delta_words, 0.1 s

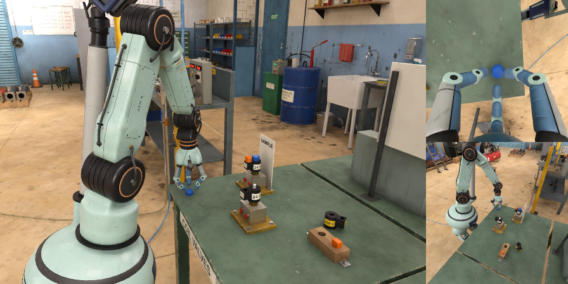R -80 522 1011, 2 100 3, -93 0 37, 32, tips 0 -26 146, 20 11 145, -21 12 145. Base. Camera 1410, 0 33 94, 100 -1 0

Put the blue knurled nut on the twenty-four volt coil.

R down 18 tipnear 2 tipleft 1 open 1t500498501i504503502m496502502 B500500500
